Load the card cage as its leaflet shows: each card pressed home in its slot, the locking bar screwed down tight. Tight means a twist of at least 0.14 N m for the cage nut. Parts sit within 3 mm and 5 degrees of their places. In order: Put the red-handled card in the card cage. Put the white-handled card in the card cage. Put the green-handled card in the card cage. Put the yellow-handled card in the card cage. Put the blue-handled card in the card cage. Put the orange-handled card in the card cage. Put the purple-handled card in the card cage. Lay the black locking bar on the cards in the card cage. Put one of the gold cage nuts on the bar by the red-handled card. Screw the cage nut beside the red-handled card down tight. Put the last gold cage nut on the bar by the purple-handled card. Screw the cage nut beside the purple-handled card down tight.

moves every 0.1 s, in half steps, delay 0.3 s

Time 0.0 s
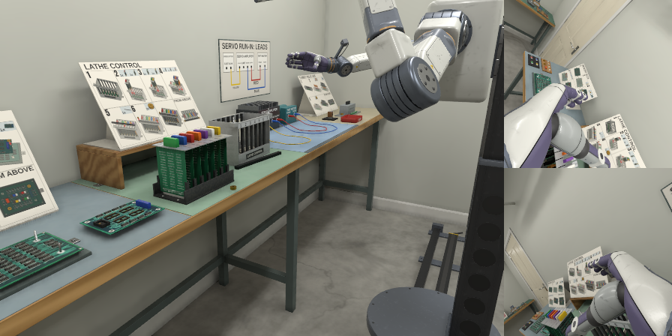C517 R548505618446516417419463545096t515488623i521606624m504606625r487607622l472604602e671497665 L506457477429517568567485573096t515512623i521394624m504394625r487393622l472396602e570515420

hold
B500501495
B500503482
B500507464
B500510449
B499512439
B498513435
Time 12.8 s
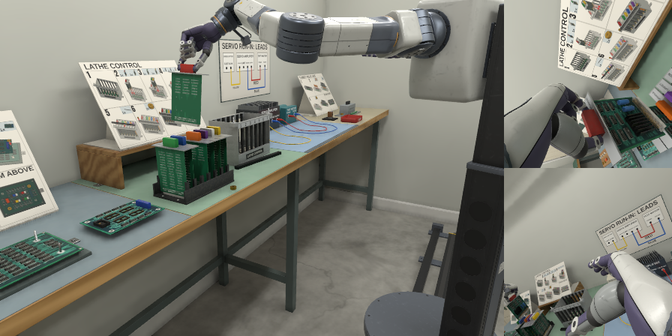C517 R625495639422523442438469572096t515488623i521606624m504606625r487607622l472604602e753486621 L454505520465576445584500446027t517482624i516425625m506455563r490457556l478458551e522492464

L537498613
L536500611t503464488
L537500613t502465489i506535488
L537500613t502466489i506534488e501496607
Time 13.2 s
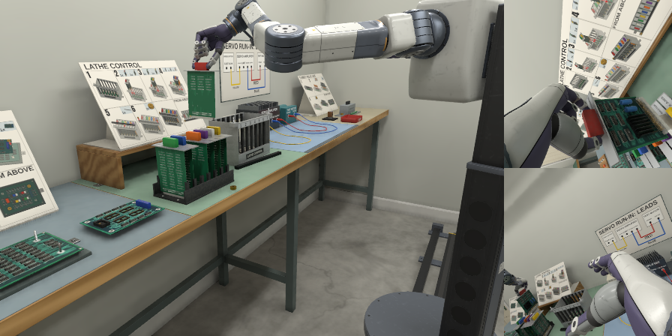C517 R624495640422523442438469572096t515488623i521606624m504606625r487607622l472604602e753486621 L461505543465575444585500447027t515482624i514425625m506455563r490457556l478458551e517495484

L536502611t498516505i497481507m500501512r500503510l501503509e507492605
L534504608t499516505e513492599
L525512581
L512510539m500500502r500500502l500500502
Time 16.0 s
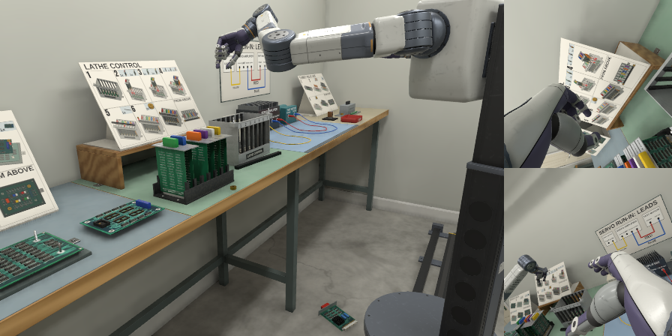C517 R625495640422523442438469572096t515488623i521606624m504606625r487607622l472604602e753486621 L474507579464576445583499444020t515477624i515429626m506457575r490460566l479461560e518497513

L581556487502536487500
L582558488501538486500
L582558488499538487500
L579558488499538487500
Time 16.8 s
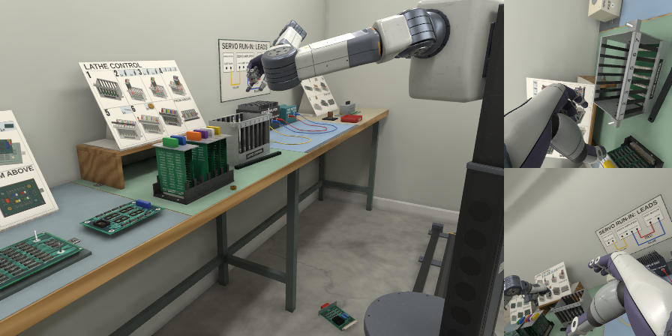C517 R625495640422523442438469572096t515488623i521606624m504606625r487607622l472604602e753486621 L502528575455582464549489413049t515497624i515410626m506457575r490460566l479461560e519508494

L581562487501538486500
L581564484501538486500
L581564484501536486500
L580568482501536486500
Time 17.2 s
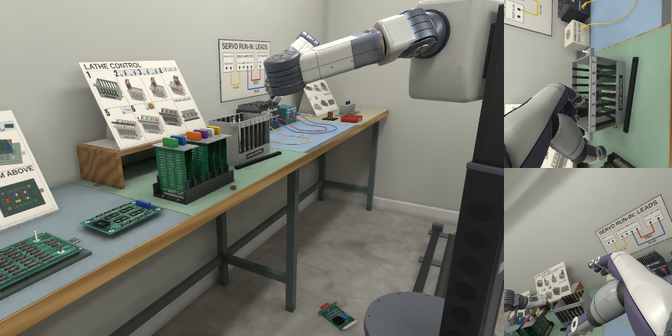C517 R625495640422523442438469572096t515488623i521606624m504606625r487607622l472604602e753486621 L521541573455587478520486403049t515497624i515410626m506457575r490460566l479461560e520511482

L582572481501538486500
L580574478502538487500
L582576477500536488500
L579578476500534488500
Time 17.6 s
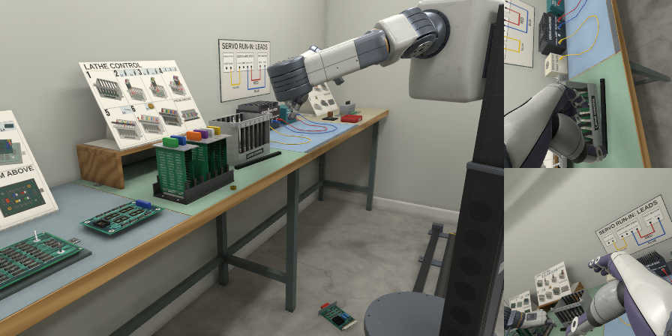C517 R625495640422523442438469572096t515488623i521606624m504606625r487607622l472604602e753486621 L535553570459590488497485401049t515497624i515410626m506457575r490460566l479461560e522513476

L578580474500534488500
L577580473502532487500
L576582471502532487500
L574582472500532488500
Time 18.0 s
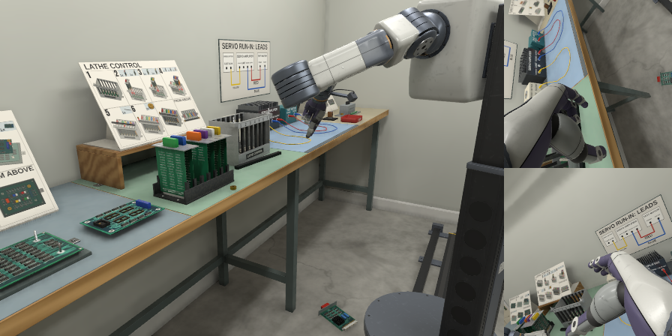C517 R625495640422523442438469572096t515488623i521606624m504606625r487607622l472604602e753486621 L554570565465594499468487406049t515497624i515410626m506457575r490460566l479461560e526518469

L568576473499530491500e512522497
L555562479499522491500e510518501
L537544485500516493500
L519524493
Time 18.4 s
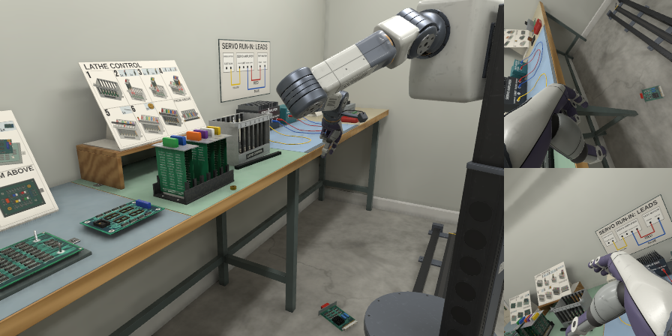C517 R625495639422523442438468572096t515488623i521606624m504606625r487607622l472604602e753486621 L569587560473596506447491416049t515497624i515410626m506457575r490460566l479461560e529523467

hold
hold
hold
R500502500 L500500500
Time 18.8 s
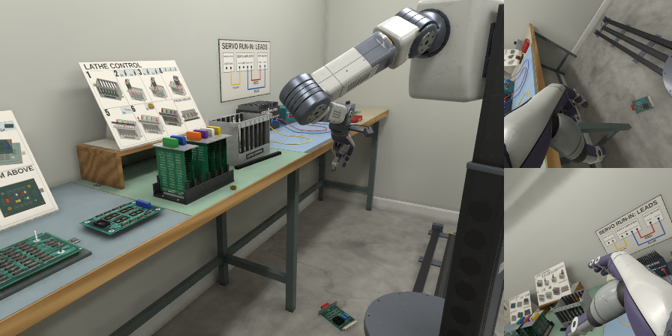C517 R625495640422523442438468572096t515488623i521606624m504606625r487607622l472604602e753485621 L576595557477597509439493421049t515497624i515410626m506457575r490460566l479461560e530525467

R500506500e500508500 L500506500e498504501
R500512500e500514500 L500512500e498512501
R500520500e500522500 L500520500e499520498
R500526500e500528500 L500526500e499528498
R500534500e500534500 L500534500e499534498
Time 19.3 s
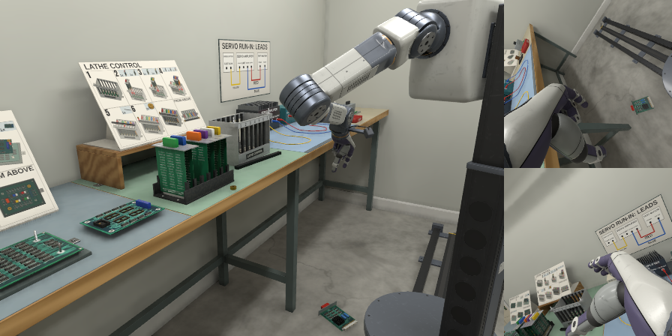C517 R625495639422523442438468572096t515488623i521606624m504606625r487607622l472604602e753486621 L576596557478597509439493421049t515497624i515410626m506457575r490460566l479461560e530525467

R500540500e500540500 L500540500e500540500
R500546500e498542501 L500546500e500544500
R500554500e498546501 L500552500e502548499
R498554501e498544501 L500554500e502548499
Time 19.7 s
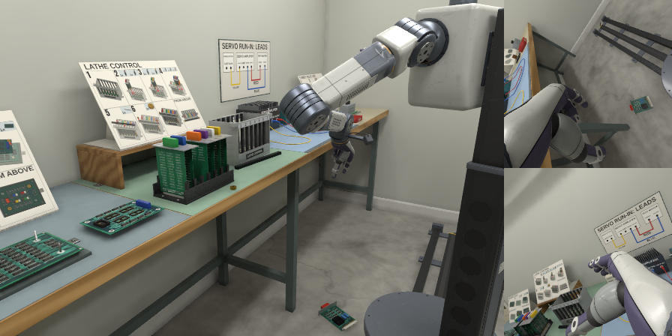C517 R625501640422523442438468572096t515488623i521606624m504606625r487607622l472604602e753491621 L576601557478597509439493421049t515497624i515410626m506457575r490460566l479461560e530530467

R500550500e498544501 L500548500e500546500
R500544500e500544500 L500546500e500546500
R500542500e500546500 L500544500e500546500
R500548500e500546500 L500546500e500546500
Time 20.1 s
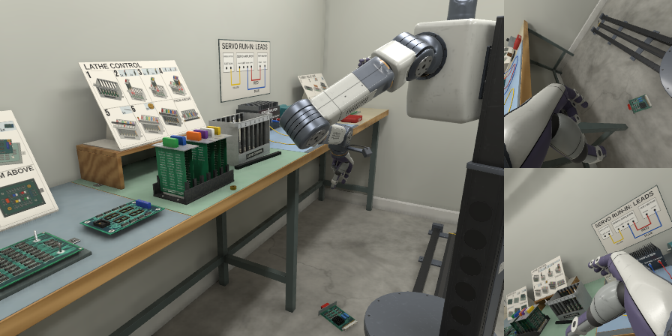C517 R625512640422523442438469572096t515488623i521606624m504606625r487607622l472604602e753500621 L576612557477597509439493421049t515497624i515410626m506457575r490460566l479461560e530540467

R500548500e500546500 L500546500e500546500
R500548500e500546500 L500546500e500546500
R500544500e500546500 L500544500e500544500
R500544500e500544500 L500544500e500544500
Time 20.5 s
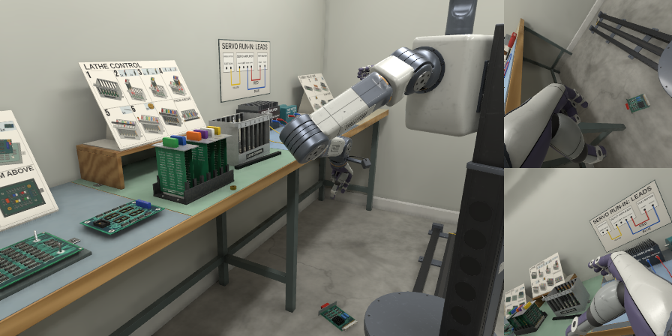C517 R625521640422523442438468572096t515488623i521606624m504606625r487607622l472604602e753509621 L576621557477597509439493421049t515497624i515410626m506457575r490460566l479461560e530549467

R500542500e500544500 L500542500e500544500
R500546500e500544500 L500546500e500546500
R500546500e500546500 L500544500e500546500
R500544500e500546500 L500544500e500546500
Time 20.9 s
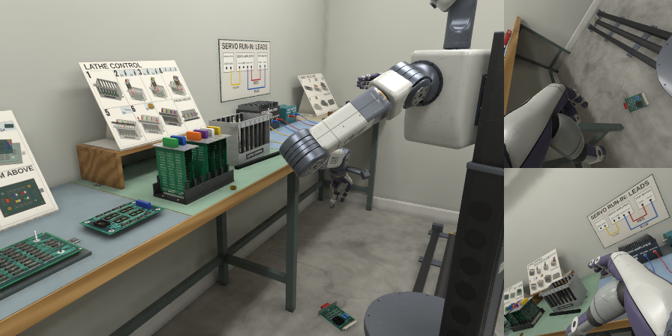C517 R625530640422523442438469572096t515488623i521606624m504606625r487607622l472604602e753518621 L576630557477597509439493421049t515497624i515410626m506457575r490460566l479461560e530558467

R500544500e500546500 L500546500e500546500
R500544500e500546500 L500546500e500546500
R500546500e498546501 L500548500e500546500
R500546500e500546500 L500546500e500546500
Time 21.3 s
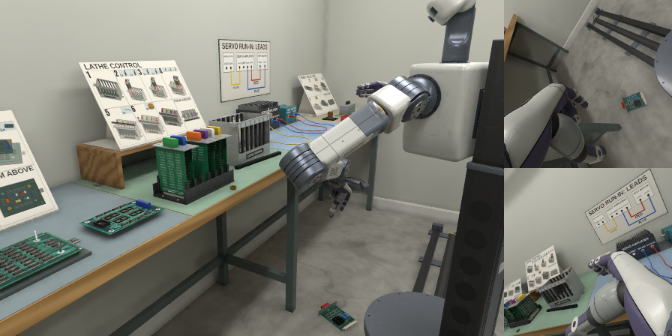C517 R625540640422523442438469572096t515488623i521606624m504606625r487607622l472604602e753528621 L576639557477597509439493421049t515497624i515410626m506457575r490460566l479461560e530567467

R500546500e500546500 L500544500e500546500
R500546500e500546500 L500544500e500546500
R500544500e500546500 L500546500e500546500
R500548500e498546501 L500548500e500546500
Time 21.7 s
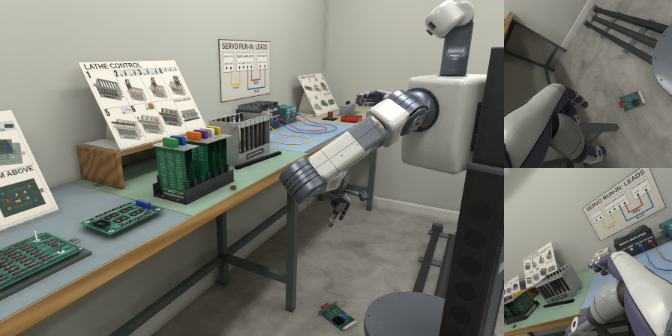C517 R625549640422523442438469572096t515488623i521606624m504606625r487607622l472604602e753537621 L576649557477597509439493421049t515497624i515410626m506457575r490460566l479461560e530577467

R500544500e500546500 L500544500e500544500
R500546500e500546500 L500546500e500544500
R500544500e500544500 L500544500e500544500
R500546500e498544501 L500544500e500544500
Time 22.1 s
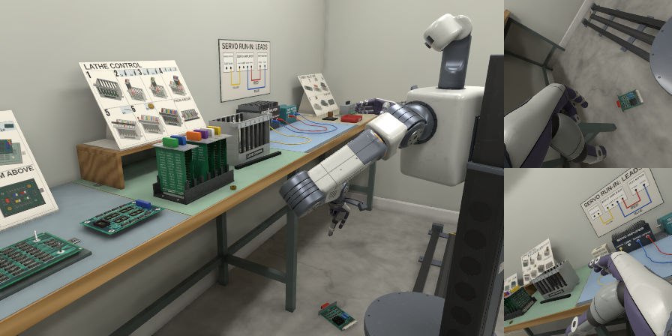C517 R625559640422523442438469572096t515488623i521606624m504606625r487607622l472604602e753548621 L576659557477597509439493421049t515497624i515410626m506457575r490460566l479461560e530588467

R498544501e498544501 L500544500e500544500
R500546500e500546500 L500544500e500546500
R500544500e500546500 L500544500e500544500
R500542500e500544500 L500542500e500544500
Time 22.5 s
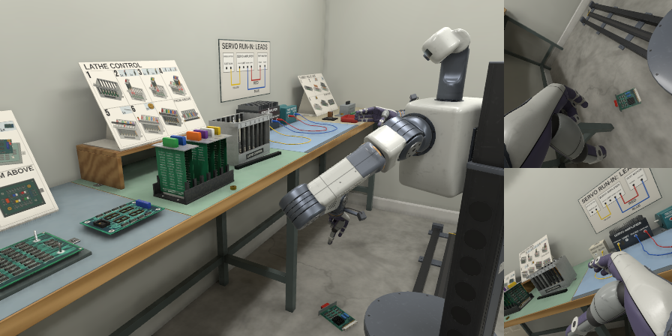C517 R625567640422523442438468572096t515488623i521606624m504606625r487607622l472604602e753555621 L576667557477597509439493421049t515497624i515410626m506457575r490460566l479461560e530595467

R500542500e500544500 L500544500e500544500
R500542500e500544500 L500544500e500544500
R500546500e500544500 L500544500e500544500
R500546500e500544500 L500544500e500544500
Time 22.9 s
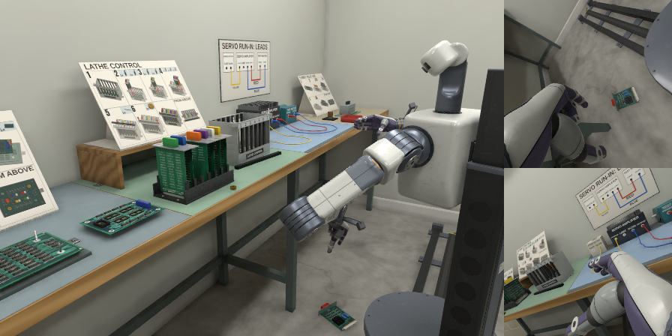C517 R625577640422523442438468572096t515488623i521606624m504606625r487607622l472604602e753566621 L576677557477597509439493421049t515497624i515410626m506457575r490460566l479461560e530606467

R500544500e500544500 L500544500e500544500
R500542500e500544500 L500544500e500544500
R500540500e500544500 L500540500e500542500
R500534500e502542499 L500534500e497538499
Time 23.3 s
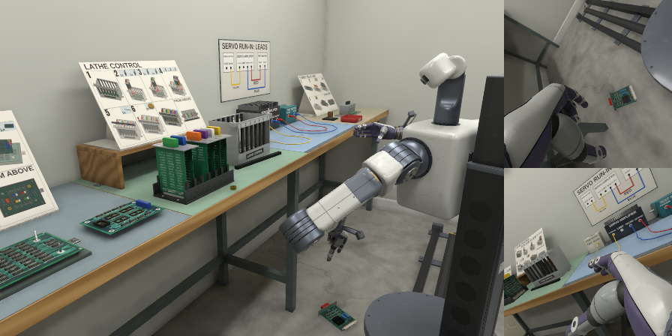C517 R625586640422523442438469572096t515488623i521606624m504606625r487607622l472604602e753575621 L576686557477597509439493421049t515497624i515410626m506457575r490460566l479461560e530615467

R500528500e502538499 L500526500e497534499
R500520500e502528499 L500520500e497524499
R500512500e500516500 L500512500e500514500
R500506500 L500508500
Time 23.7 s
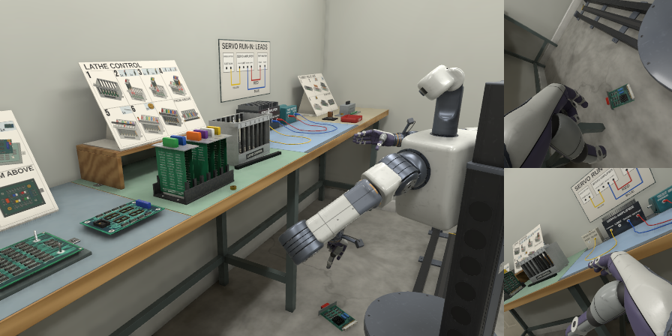C517 R625593640422523442438469572096t515488623i521606624m504606625r487607622l472604602e753582621 L576692557478597509439493421049t515497624i515410626m506457575r490460566l479461560e530621467

hold
hold
hold
hold
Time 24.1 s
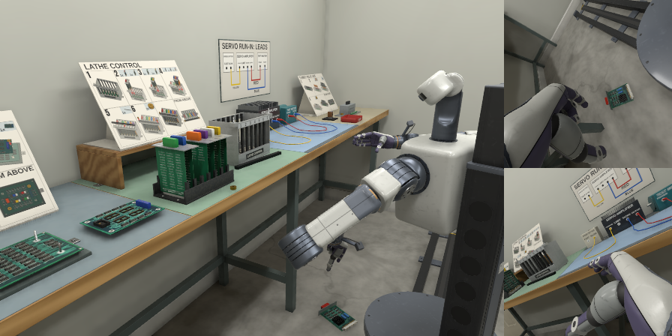C517 R625595640422523442438469572096t515488623i521606624m504606625r487607622l472604602e753586621 L576694557477597509439493421049t515497624i515410626m506457575r490460566l479461560e530624467

R500504500 L500504500
R500512500e500510500 L500512500e500510500
R500520500e500522500 L500520500e500520500
R500528500e502530499 L500528500e499530498
R500536500e500536500 L500534500e499536498
R500542500e500542500 L500542500e500542500
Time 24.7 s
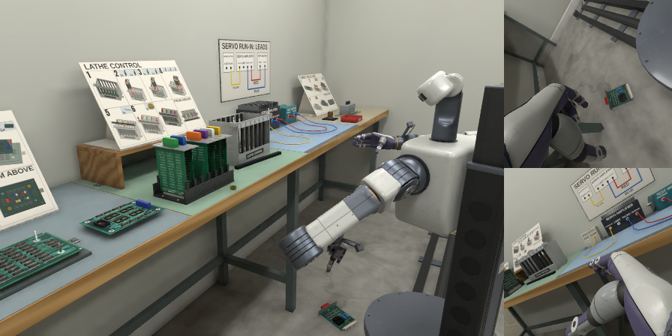C517 R625597640422523442438468572096t515488623i521606624m504606625r487607622l472604602e753588621 L576697557478597509439493421049t515497624i515410626m506457575r490460566l479461560e530626467

R500550500e500544500 L500548500e500546500
R500556500e498544501 L500556500e503548501
R500550500e498544501 L500552500e502546499
R500544500e500542500 L500544500e500542500
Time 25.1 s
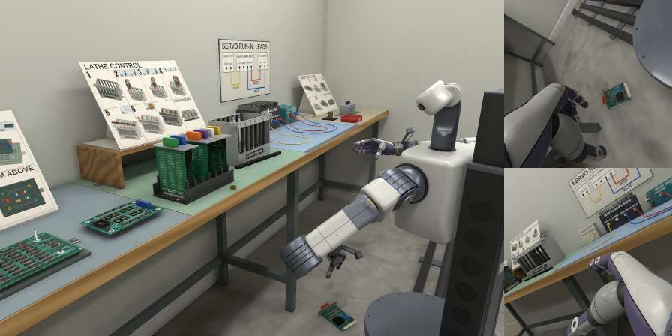C517 R625604640422523442438468572096t515488623i521606624m504606625r487607622l472604602e753593621 L576704557478597509439493421049t515497624i515410626m506457575r490460566l479461560e530632467

R500540500e500542500 L500540500e500542500
R500542500e500542500 L500542500e500542500
R500546500e500542500 L500544500e500544500
R500544500e500542500 L500542500e500544500
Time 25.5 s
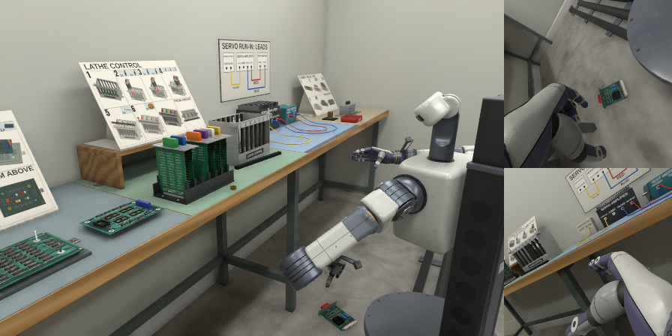C517 R625614640422523442438469572096t515488623i521606624m504606625r487607622l472604602e753602621 L576714557477597509439493421049t515497624i515410626m506457575r490460566l479461560e530642468

R500544500e500544500 L500544500e500544500
R500542500e500544500 L500542500e500542500
R500542500e500544500 L500544500e500542500
R500540500e500542500 L500542500e500542500
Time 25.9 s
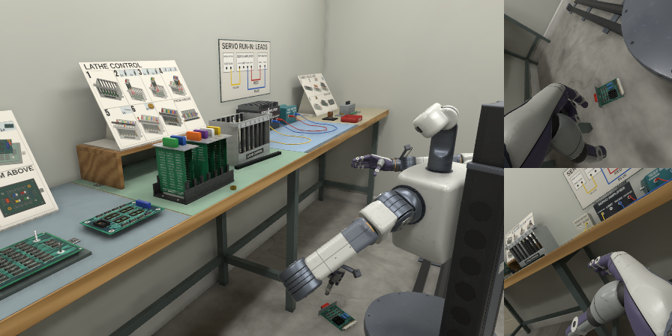C517 R625623640422523442438468572096t515488623i521606624m504606625r487607622l472604602e753613621 L576723557478597509439493421049t515497624i515410626m506457575r490460566l479461560e530652467

R500542500e500542500 L500542500e500542500
R500542500e500542500 L500540500e500542500
R500546500e500542500 L500544500e500544500
R500544500e500544500 L500546500e500544500
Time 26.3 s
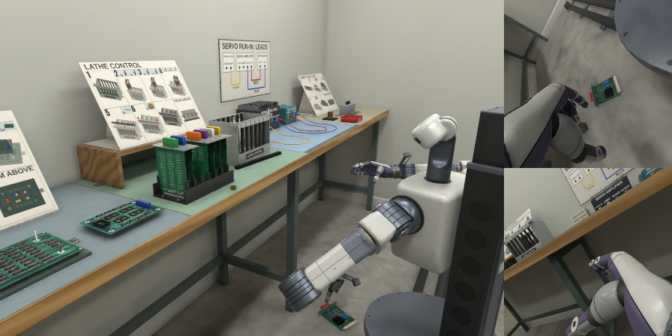C517 R625631640422523442438469572096t515488623i521606624m504606625r487607622l472604602e753619621 L576731557477597509439493421049t515497624i515410626m506457575r490460566l479461560e530659467

R500544500e500544500 L500544500e500544500
R500542500e500544500 L500542500e500544500
R500546500e500544500 L500544500e500544500
R500544500e500544500 L500544500e500544500
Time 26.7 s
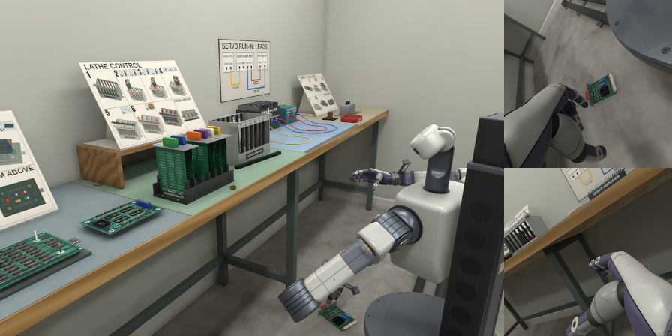C517 R625640640422523442438468572096t515488623i521606624m504606625r487607622l472604602e753628621 L576740557477597509439493421049t515497624i515410626m506457575r490460566l479461560e530668467

R500546500e500544500 L500544500e500544500
R500542500e500544500 L500542500e500544500
R500542500e500544500 L500544500e500544500
R500542500e500544500 L500544500e500544500
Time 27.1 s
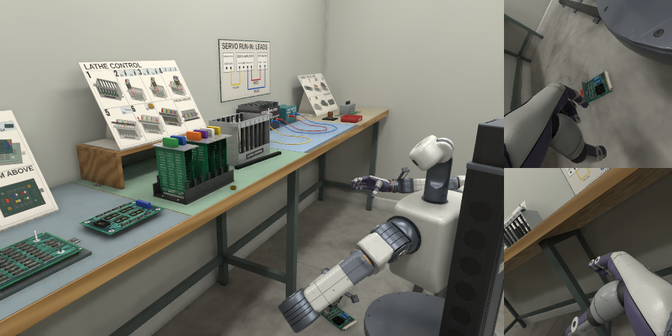C517 R625650640422523442438468572096t515488623i521606624m504606625r487607622l472604602e753639621 L576750557477597509439493421049t515497624i515410626m506457575r490460566l479461560e530679467

R500544500e500544500 L500542500e500544500
R500544500e500544500 L500544500e500544500
R500544500e500544500 L500546500e500544500
R499544498e500544500 L500544500e500544500
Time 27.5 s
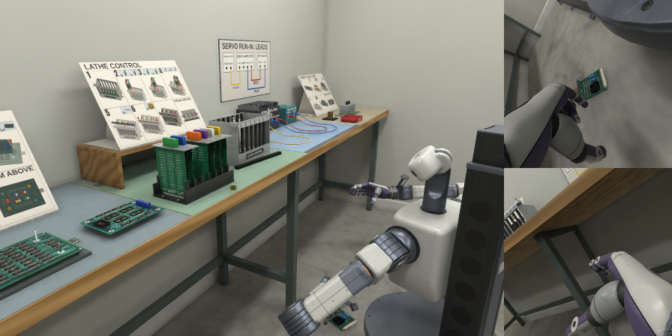C517 R625657640422523442438469572096t515488623i521606624m504606625r487607622l472604602e753646621 L576757557477597509439493421049t515497624i515410626m506457575r490460566l479461560e530685467

R500544500e500544500 L500542500e500544500
R500544500e500544500 L500544500e500544500
R500544500e500544500 L500544500e500544500
R500540500e500544500 L500540500e498542501
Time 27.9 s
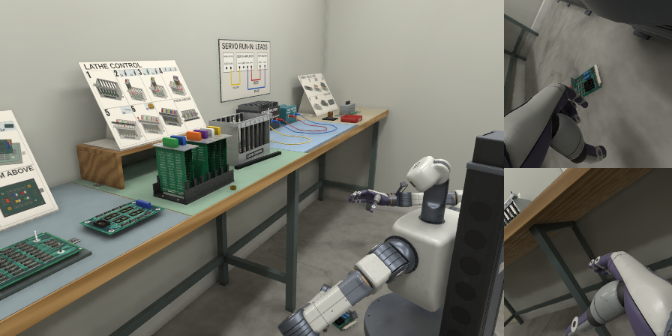C517 R625666640422523442438469572096t515488623i521606624m504606625r487607622l472604602e753655621 L576766557477597509439493421049t515497624i515410626m506457575r490460566l479461560e530694467

R500532500e502546499 L500532500e497540499
R500524500e502534499 L500524500e497530499
R500516500e500520500 L500514500e500518500
L500506500
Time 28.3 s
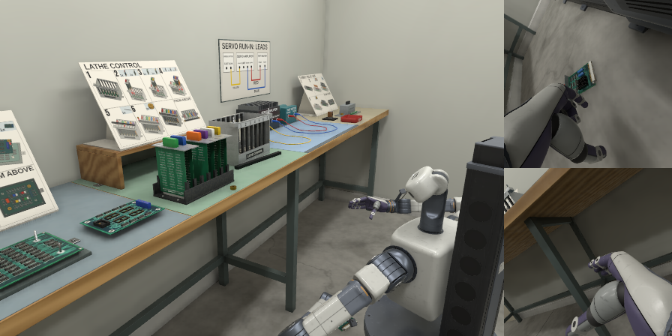C517 R625675640422523442438469572096t515488623i521606624m504606625r487607622l472604602e753666621 L576775557478597509439493421049t515497624i515410626m506457575r490460566l479461560e530705467

hold
hold
hold
L503502521500502500500
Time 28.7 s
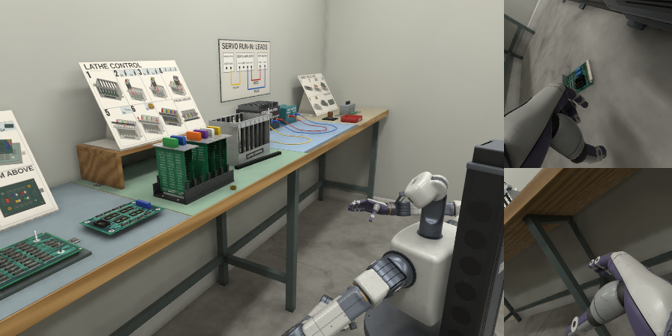C517 R625677640422523442438469572096t515488623i521606624m504606625r487607622l472604602e753668621 L576777557477597509439493421049t515497624i515410626m506457575r490460566l479461560e530707467

L506502545501506497500
L509500578500510496500
L513500599500512496500
L516500612500512496500
L517500614501514497500
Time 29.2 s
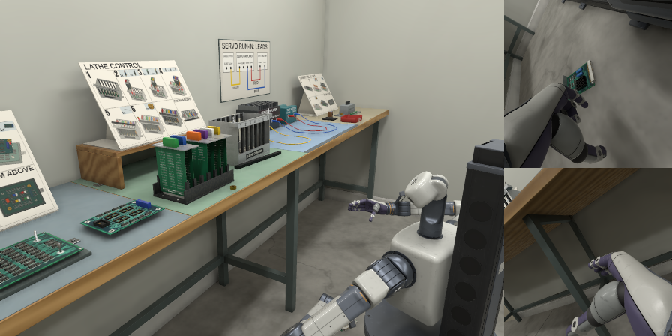C517 R625677640422523442438469572096t515488623i521606624m504606625r487607622l472604602e753668621 L577777563479597509437493423049t515497624i515410626m506457575r490460566l479461560e530711475

L515500615501514497500
L516500616501514495500
L515500615501512495500
L515498615501512495500
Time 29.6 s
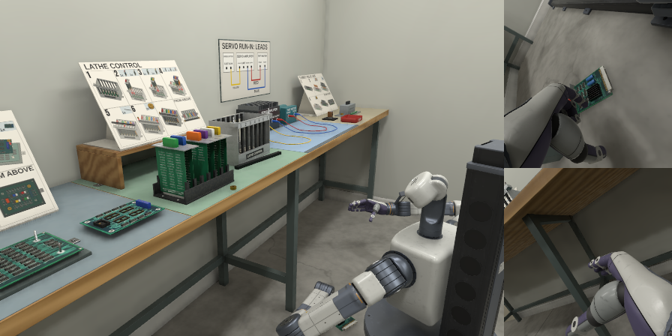C517 R625677640422523442438469572096t515488623i521606624m504606625r487607622l472604602e753668621 L580777583482598510431495428049t515497624i515410626m506457575r490460566l479461560e530717491

L515500615501514495500
L515504610502514496500
L514520597501510497500
L509538574501508497500
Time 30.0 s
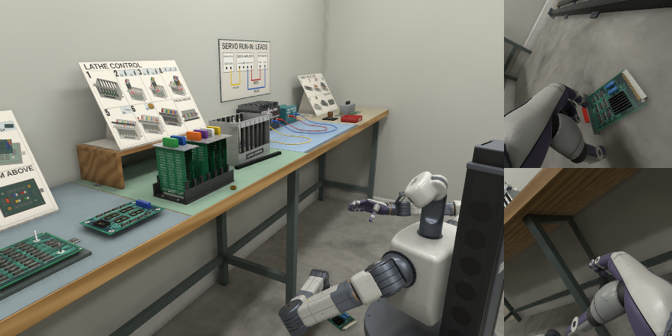C517 R625677640422523442438469572096t515488623i521606624m504606625r487607622l472604602e753668621 L583777609487598512423498436049t515497624i515410626m506457575r490460566l479461560e536719519

L505548544
L501546518
L499530503
hold
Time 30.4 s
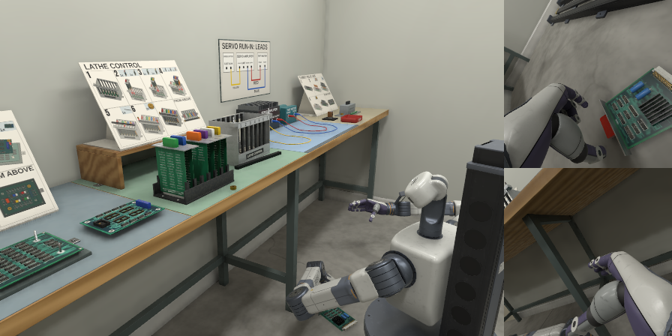C517 R625677640422523442438469572096t515488623i521606624m504606625r487607622l472604602e753668621 L586781626490599513419500441049t515497624i515410626m506457575r490460566l479461560e543719532

hold
hold
L499512498t500496500i500504500
L498524497
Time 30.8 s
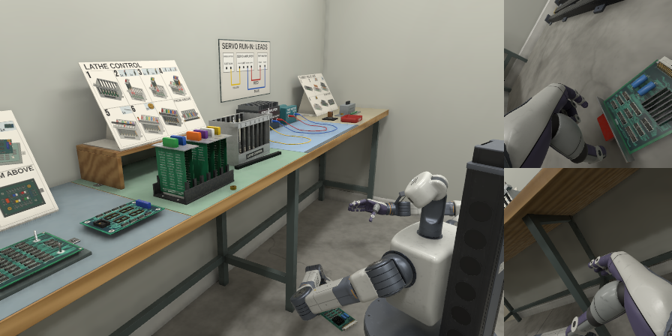C517 R625677640422523442438469572096t515488623i521606624m504606625r487607622l472604602e753668621 L586787628491599513419500442049t515497624i515410626m506457575r490460566l479461560e547722534

L499532494t500498500i500499500
L499532494t500493500i500505500m500500499r500500499l500500499
L498530497t500499501i500499500r500500501l501500500
L499526498t500492500i500507500r500500499l500500499
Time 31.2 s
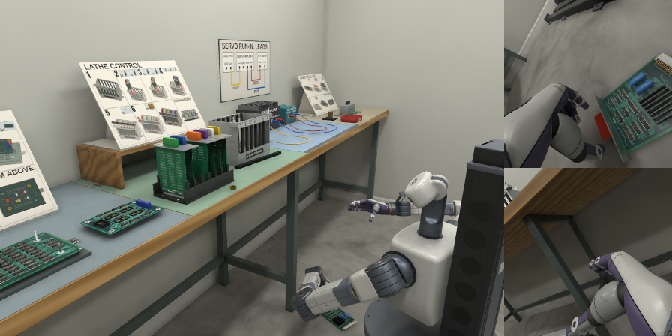C517 R625677640422523442438469572096t515488623i521606624m504606625r487607622l472604602e753668621 L586791627490599513419500442045t515494624i515413626m506457575r490460566l479461560e548723533

L500522500t500502500i500499500r500500501l500500501
L500518500
hold
hold
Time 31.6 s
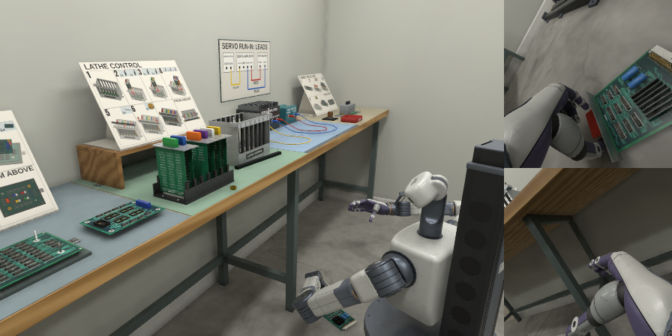C517 R625677640422523442438469572096t515488623i521606624m504606625r487607622l472604602e753668621 L585796627490599513419500442038t515489625i515416626m506457574r490460566l479461559e549725533

hold
Lt500494500i500504500
L501500502497500499500t500488500i500510500
Li500510500
Lt500490500i500511500
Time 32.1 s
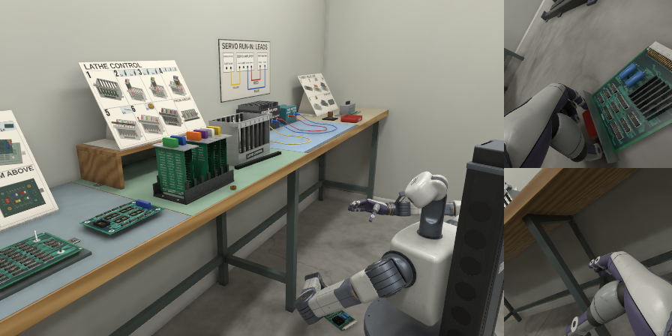C517 R625677640422523442438469572096t515488623i521606624m504606625r487607622l472604602e753668621 L585798627491599513419500442042t515492624i515414626m506457574r490460566l479461560e550726533

Lt500503500i500510500
Lt501496499i501508498r500500499l500500499
Lt501487498i502514497m500500497r500500497l501500497
Lt501477496i502516496
